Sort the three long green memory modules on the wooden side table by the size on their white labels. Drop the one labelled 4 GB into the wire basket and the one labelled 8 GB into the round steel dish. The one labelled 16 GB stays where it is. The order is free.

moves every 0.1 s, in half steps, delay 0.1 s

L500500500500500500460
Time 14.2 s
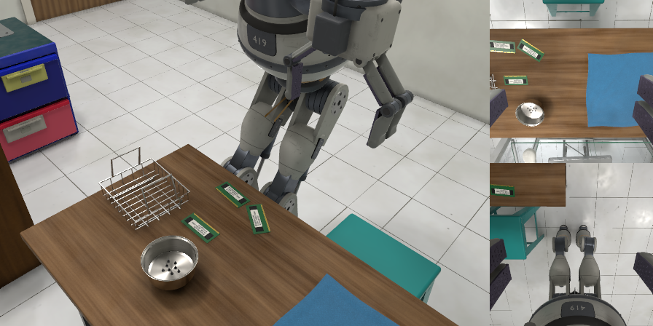C539 R471558440500600500429500570120e443514500 L530570362500600500571500430120e514518428

L497508503500510500460
L491522505500524503460
L487532510500536503500
L487534510500540503500
L487534510500540503460
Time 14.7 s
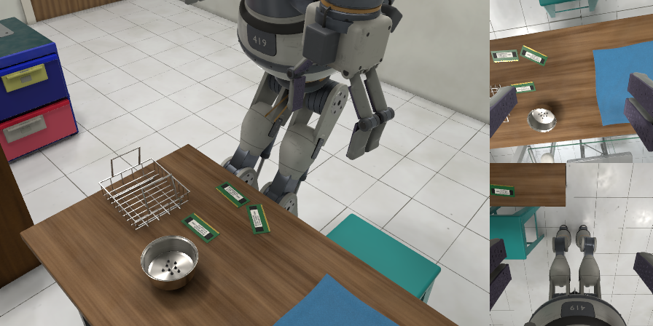C539 R471558440500600500429500570120e443514500 L529575364499600500557501418095e513517429

L487534510500538506463e494502506
L486534511500538506500
L486536511498540504500
L488534511500540503500
L488534511500538503500
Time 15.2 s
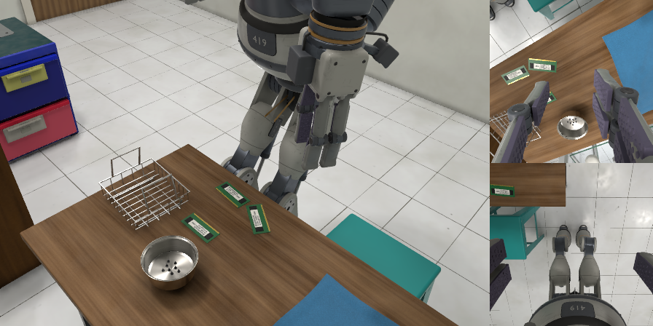C539 R471558440500600500429500570120e443514500 L525584366495600501526502403046e512517431

L487534510500538503500
L487534510498540504500
L487534510498540504500e499502499
L487534510500538503500
L487536510500538503500
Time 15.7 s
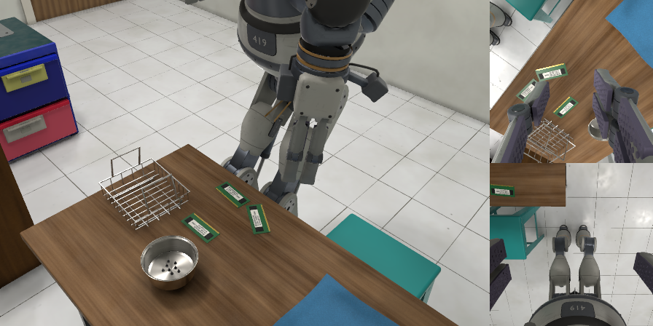C539 R471558440500600500429500570120e443514500 L522593369493600503491502400046e513517431

L487536510501540504500
L488534511500540506500
L488534511498538504500
L487534510498538504500e500504494
L487534510500540503500e499508490
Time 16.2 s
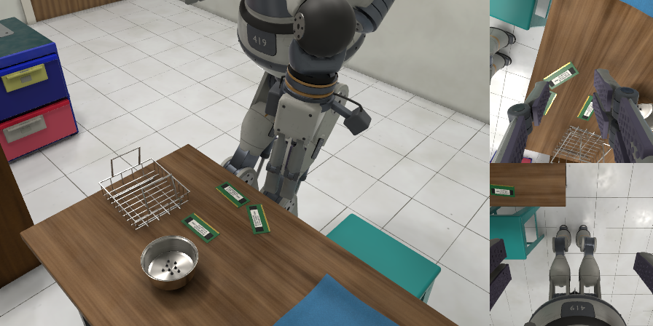C539 R471558440500600500429500570120e443514500 L519602371491599506458501409046e514517429

L488534511500540503500e500506489
L490534510500538503500e503504489
L490536510500538506500e505504487
L487538510500538506500
L488534508498538504500
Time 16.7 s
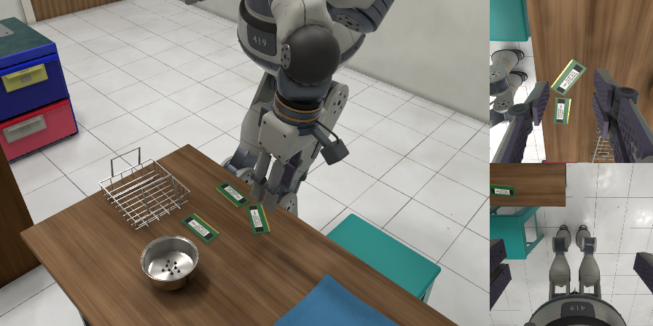C539 R471558440500600500429500570120e443514500 L516611374490599509429499429046e514518426

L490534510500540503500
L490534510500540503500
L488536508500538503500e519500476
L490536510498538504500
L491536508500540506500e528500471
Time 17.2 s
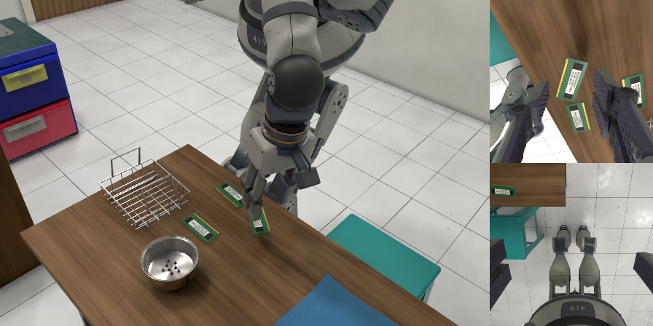C539 R471558440500600500429500570120e443514500 L513620376491599513410497457046e516520421

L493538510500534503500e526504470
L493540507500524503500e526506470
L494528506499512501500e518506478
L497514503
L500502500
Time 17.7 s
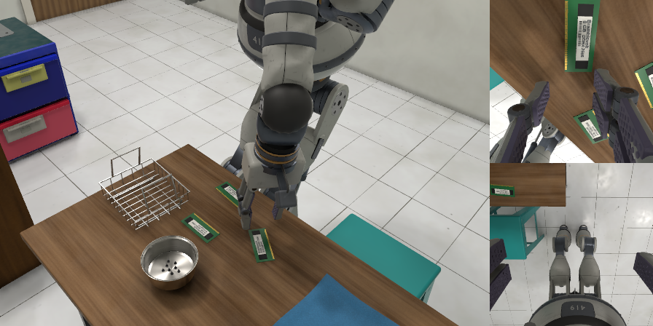C539 R471558440500600500429500570120e443515500 L511629378492599514402495478046e522521414

hold
hold
L501494477
L503488453e523510472
L505486432e536514460
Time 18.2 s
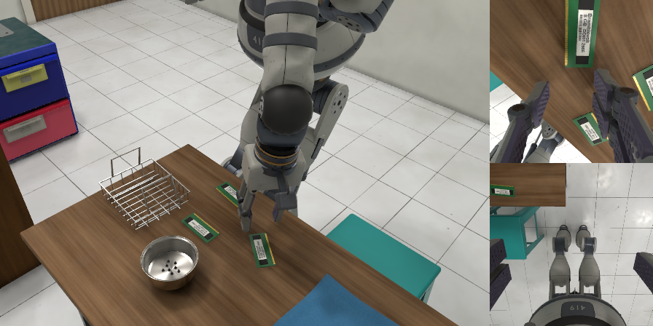C539 R471558440500600500429500570120e443515500 L512628375492599514403495478046e522521413

L506488425e541522453
L504498438e532526458
L501512460
L500512480
hold
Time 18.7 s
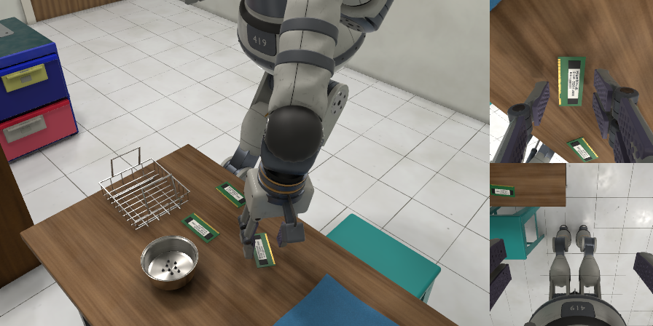C539 R471558440500600500429500570120e443514500 L512628361492599515403495478046e530527404

hold
hold
L497510503
L497518506e509506492
L497520506
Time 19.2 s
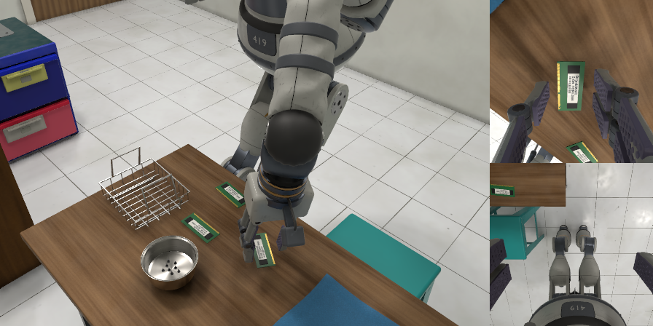C539 R471558440500600500429500570120e443514500 L512629361492599514403495478046e530528403

L499516501
L499512501
L499508499
hold
hold
hold
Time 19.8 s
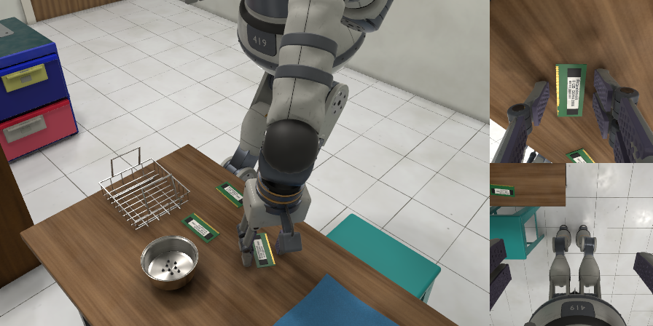C539 R471558440500600500429500570120e443515500 L512632362492599514403496478046e530530401

L500504500500500503478
hold
hold
L499504499
L499504499
hold
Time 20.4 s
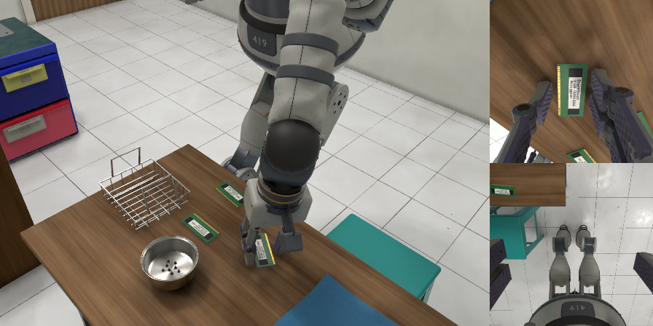C539 R471558440500600500429500570120e443515500 L512632362492599514403495478030e531530401

hold
L500504500500500500493
L500504500500500500504
hold
hold
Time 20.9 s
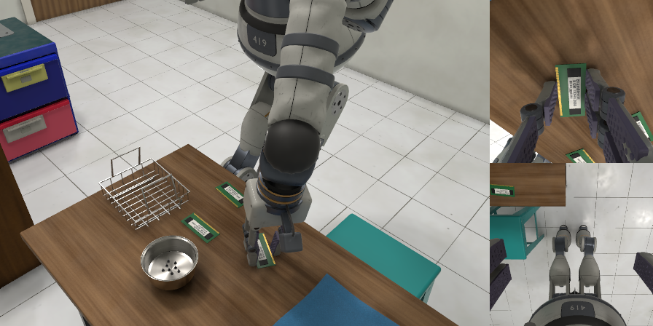C539 R471558440500600500429500570120e443515500 L512632361492599514403495478029e531530401

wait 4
L490476493494504500500
L479450487487506498500
L454434480477512497500
L431438477469514496500
L412448474466516496500
L406458474463518496500
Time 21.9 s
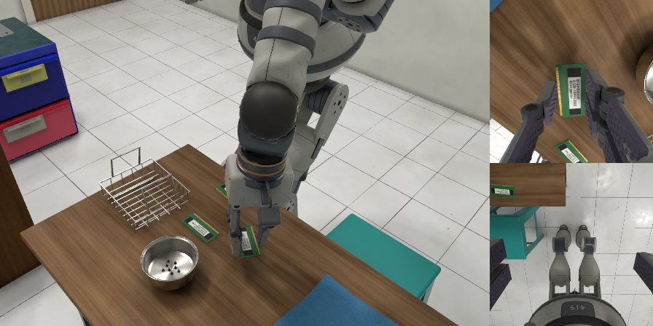C539 R471558440500600500429500570120e443515500 L504621358494600500401494486029e526523409

L403466474463518496500
L406472476465516498500
L421486481470514498500
L442500486477512499500
L469504491
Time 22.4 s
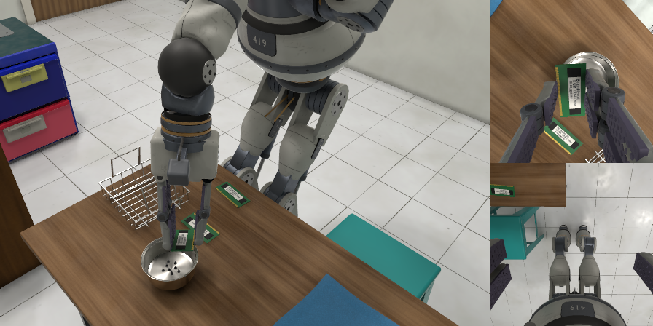C539 R471558440500600500429500570120e443515500 L481613352495596472400495502029e512525420

hold
hold
L501502501500500500500
hold
L500512500
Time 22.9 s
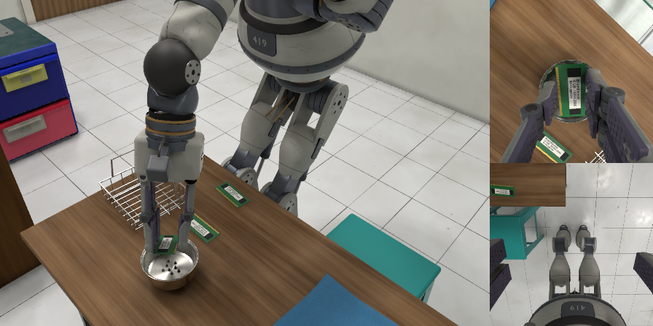C539 R471558440500600500429500570120e443515500 L477613351494594467400495505029e510526421

L500530497
L500542497
L499542499
L500532500
L500522500
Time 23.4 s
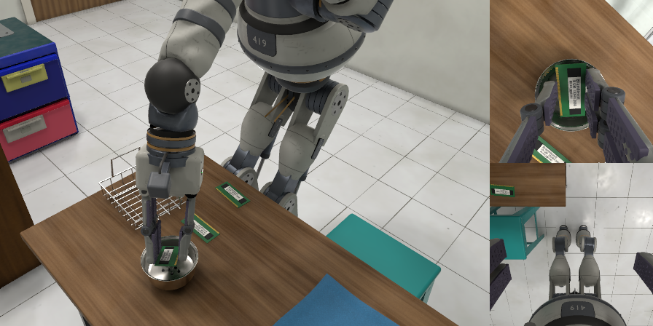C539 R471558440500600500429500570120e443515500 L477620351494594467400496505029e509530419

L500512500500500500510
L500504500500500500509
L500500500
hold
hold
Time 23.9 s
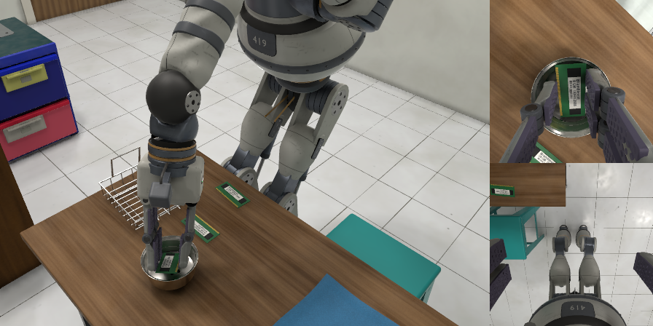C539 R471558440500600500429500570120e443515500 L477623351494594467400495505029e508532418

hold
hold
hold
hold
hold
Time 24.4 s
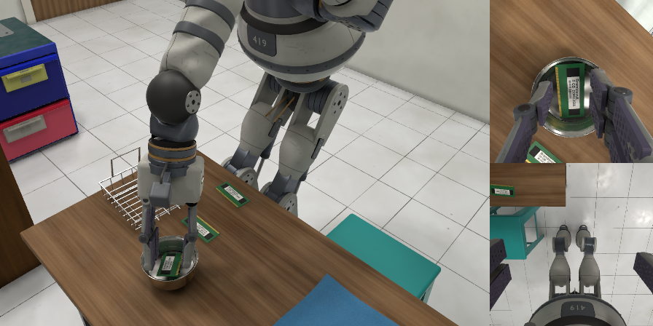C539 R471558440500600500429500570120e443515500 L477623351494594467400495505038e508532418

hold
L505476511500498500500
L514456526503494500500
L524454546508486503500
L530474560517476506508
L534488567521468508500e515462527
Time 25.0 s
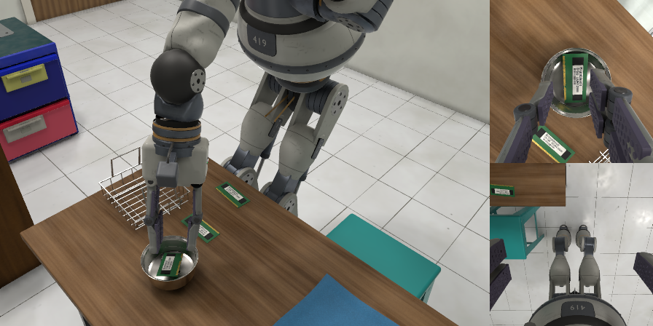C539 R471558440500600500429500570120e443515500 L479617355495595469400494500038e510525422

L534496570524466508500e514468526
L536502573524466508500
L534506573524466508500
L534510570522466506500
L534512570522466506500
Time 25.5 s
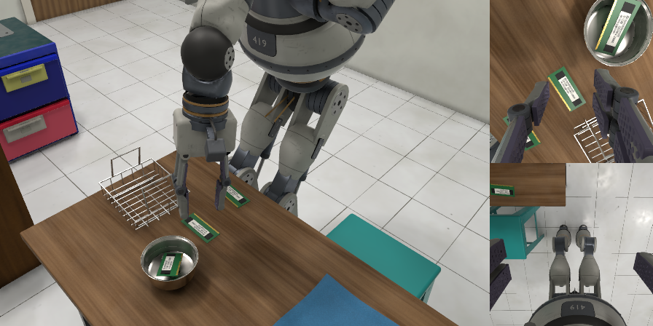C539 R471558440500600500429500570120e443515500 L488616373494599485405490471046e515516428

L534516573524466508500
L532520572524466508500
L529526569522466509500e523488489
L527532563521468508500
L519538549517476506500
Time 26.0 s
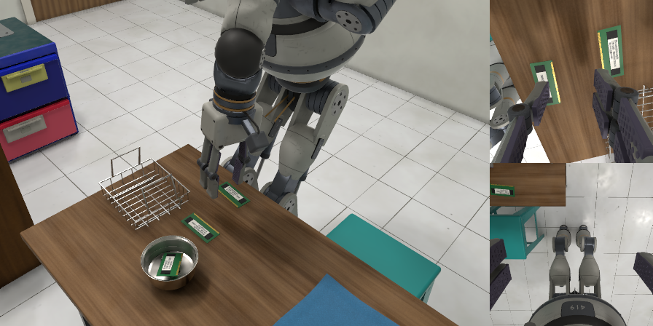C539 R471558440500600500429500570120e443515500 L496620390489599501418492443046e521511429

L509542533511486503500
L502528514507492502500
L500510506
hold
L500500500
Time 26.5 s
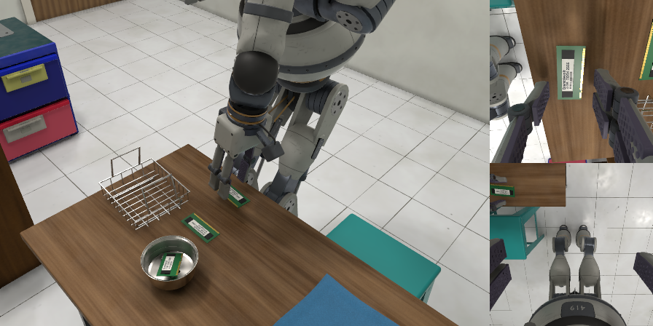C539 R471558440500600500429500570120e443514500 L498627397485599508426495433046e523512423

hold
L499506501
L497516503
L497522503
L499520501
L500516500
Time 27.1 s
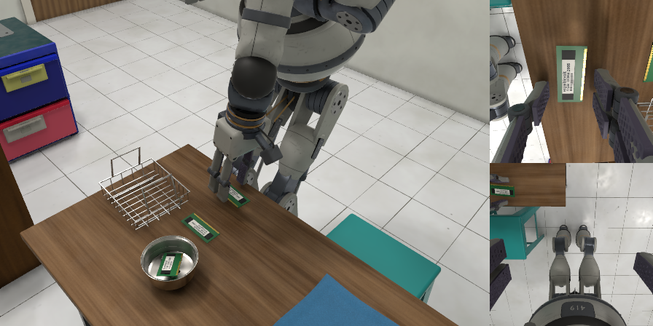C539 R471558440500600500429500570120e443514500 L498630398486599508426495433046e523514421

L500510500
hold
L500504500500500500478
hold
hold
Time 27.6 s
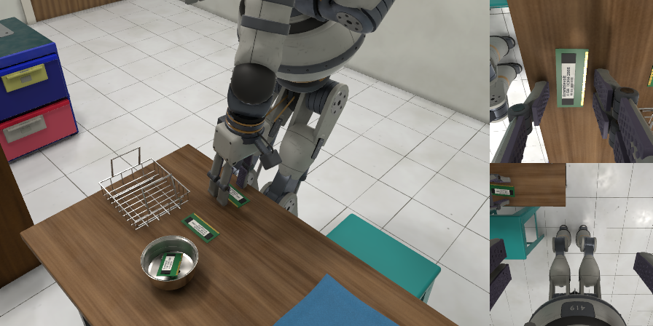C539 R471558440500600500429500570120e443514500 L498632398486599508426495433046e522515420

hold
hold
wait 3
L500504500500500500493
L500504500500500500504
hold
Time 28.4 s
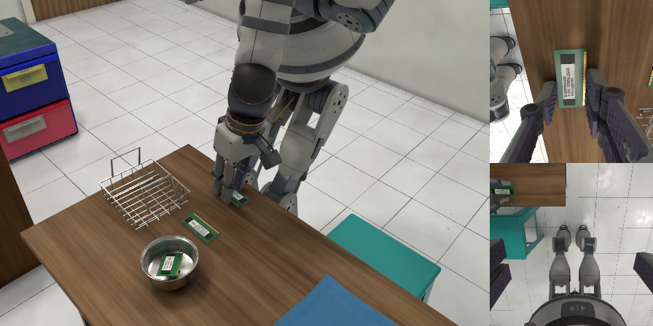C539 R471558440500600500429500570120e443514500 L498632398486599508426495433029e522515420

hold
hold
hold
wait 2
L500474497501502501500
L497442494503504503500e512468536
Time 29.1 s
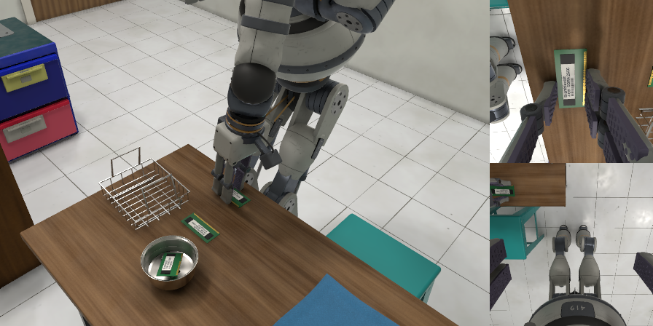C539 R471558440500600500429500570120e443514500 L498632398486599508426495433029e522515420

L478414491503508506500
L454406489504510507500
L430412487507512507500
L413424487507514507500
L403440488507514507500e473516504
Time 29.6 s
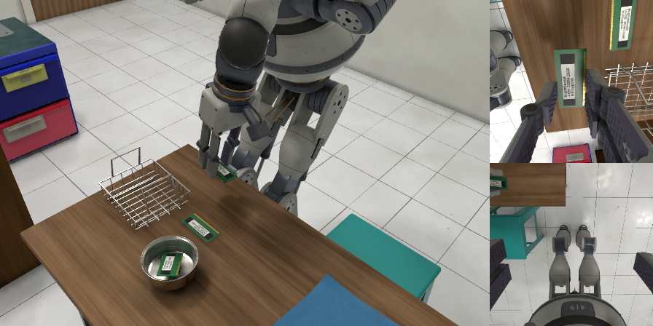C539 R471558440500600500429500570120e443515500 L490613396482598512422493438029e524508430

L394452487507514510500e466526494
L391470487505514511500
L396490489505512511500
L424518492505510509500
L459536498504508507500
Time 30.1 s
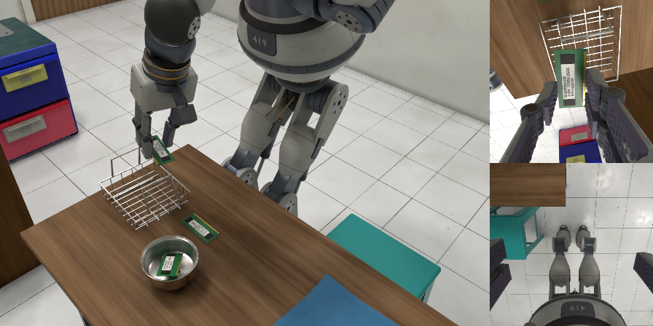C539 R471558440500600500429500570120e443514500 L465603393478596519416491447029e516516427

L484530498
hold
hold
hold
hold
L500520500
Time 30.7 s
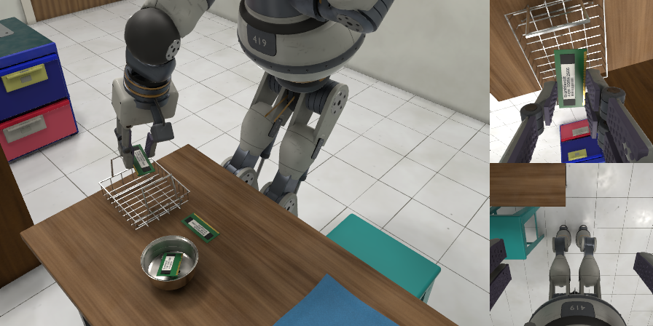C539 R471558440500600500429500570120e443514500 L459608392476595522414489450029e513521423

L500540500
L500564500
L500572500e483534483
L500568500e483534485
L501554499e489528486
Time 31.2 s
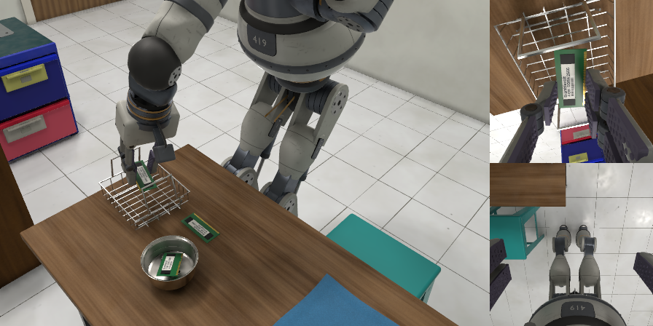C539 R471558440500600500429500570120e443514500 L459619392476594522414490450029e511526420

L501534499e495518491
L500518500499500501513
hold
L500500500500500500500
hold
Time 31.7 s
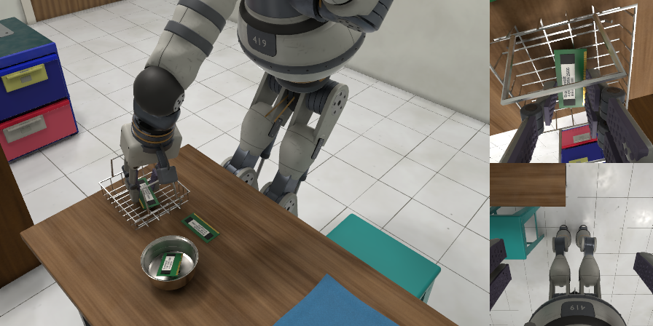C539 R471558440500600500429500570120e443515500 L459627392475594522414489450029e509530418

hold
hold
hold
hold
Le509498492
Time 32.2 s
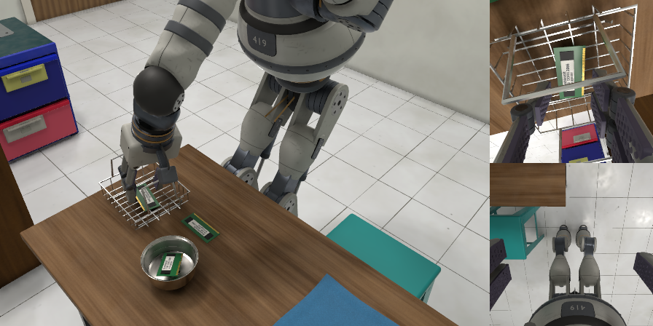C539 R471558440500600500429500570120e443515500 L459627392476594522414489450042e509530418

Le526498472
Le539500457
L500500500e545504452
Le546508453
Le542516454
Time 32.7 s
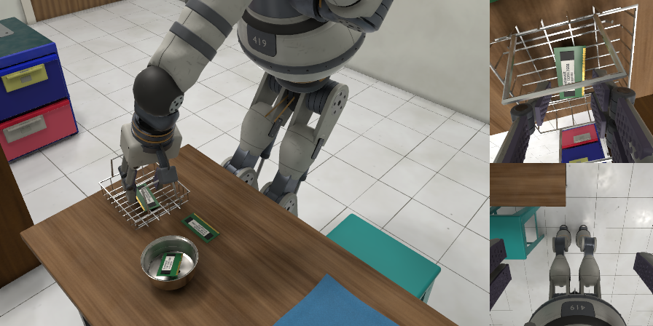C539 R471558440500600500429500570120e443514500 L459627392476595522414490450042e516530411

Le544520456
Le542524457
L500500500e536530460
Le536534463
Le538542461
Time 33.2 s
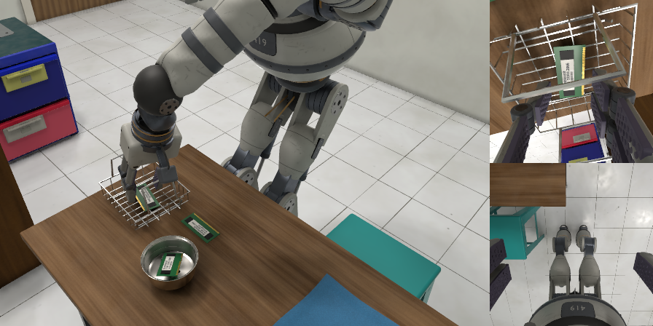C539 R471558440500600500429500570120e443514500 L459627392476595522414489450042e526536400

Le538544464
Le533546468
Re501504499 Le530554471
L500496500500500500540e526554475
L500466500500500500540e523524486
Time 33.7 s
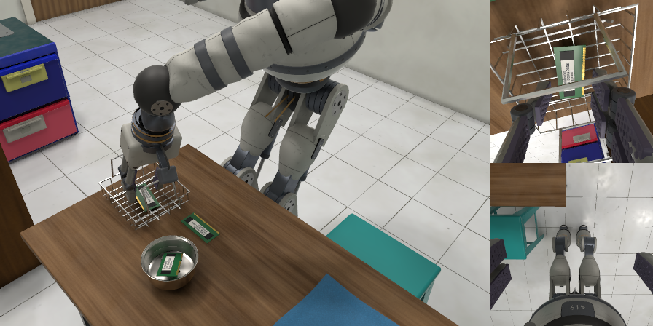C539 R471559440500600500429500570120e443515500 L460627392476595522414490450042e535547392

L504440502500500500540
L513420507494500494540
L519408515489500488540
L532410522482500478540
L543424528477500473540
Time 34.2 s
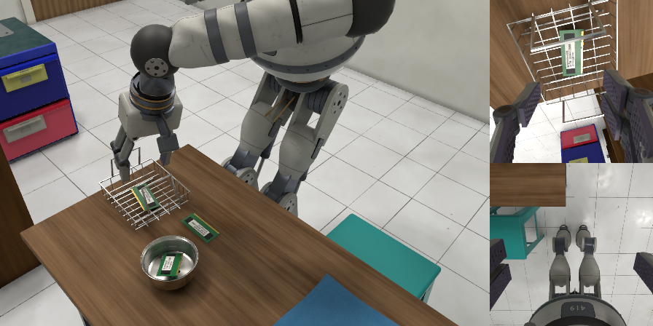C539 R471558440500600500429500570120e443514500 L462612393479596518414490450076e539542392

L546444528478502474538
L542462524482502478500
L527480513492500486500
L511492506496500493500
hold
